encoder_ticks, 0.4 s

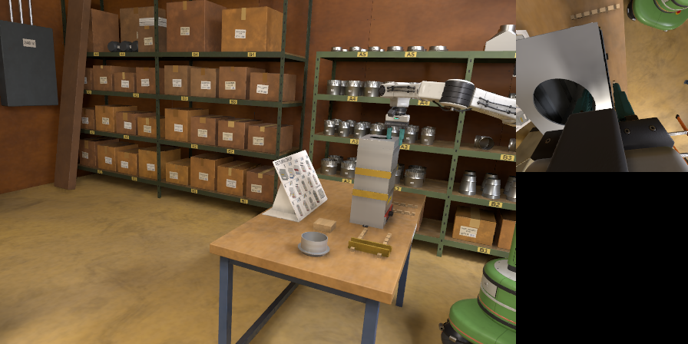R joints 17 102 91 92 -102 -89 46, 536 -446 382, 0 0 -100, -43 90 0, 40. Torso joints 466. Base. Camera 2038 518 604, -59 -77 -22, -80 60 4
2242,3208,3079,3089,889,1036,2576,40,466,0,0,2048

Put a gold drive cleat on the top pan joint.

2229,3230,3046,3085,864,1008,2570,23,466,0,0,2048
